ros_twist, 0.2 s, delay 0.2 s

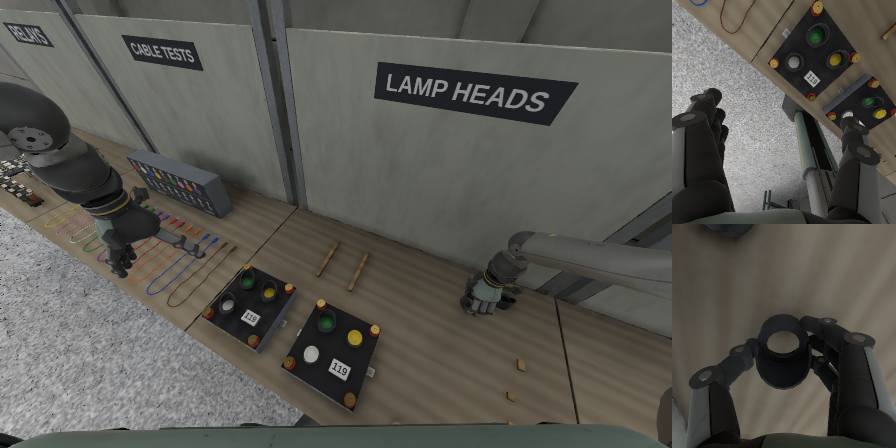R 470 -475 51, -1 1 -100, -99 16 1, 52, tips 0 -36 145, 23 26 147, 0 34 146, -23 24 147. L 425 379 391, -1 0 -100, 17 -98 0, 126, tips 0 76 145, 23 -74 147, 0 -74 147, -23 -74 147. Base. Camera 136 -2 801, 69 -1 -73, -1 -100 0

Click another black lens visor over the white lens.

right_twist: {linear: {x: -0.061, y: 0.217, z: 0.044}, angular: {x: -0.01, y: -0.01, z: -0.72}}
right_gripper: {position: 0.038}
right_thumb: {thumb_x: 0.000, thumb_y: 0.000, thumb_z: 0.000}
right_index: {index_x: 0.000, index_y: 0.000, index_z: 0.000}
right_middle: {middle_x: 0.000, middle_y: 0.000, middle_z: 0.000}
right_ring: {ring_x: 0.000, ring_y: 0.000, ring_z: 0.000}
left_twist: {linear: {x: 0.000, y: 0.002, z: -0.001}, angular: {x: 0.00, y: 0.00, z: 0.00}}
left_gripper: {position: 0.126}
left_thumb: {thumb_x: 0.000, thumb_y: 0.000, thumb_z: 0.000}
left_index: {index_x: 0.000, index_y: 0.000, index_z: 0.000}
left_middle: {middle_x: 0.000, middle_y: 0.000, middle_z: 0.000}
left_ring: {ring_x: 0.000, ring_y: 0.000, ring_z: 0.000}
cmd_vel: {linear: {x: 0.000, y: 0.000}, angular: {z: 0.00}}
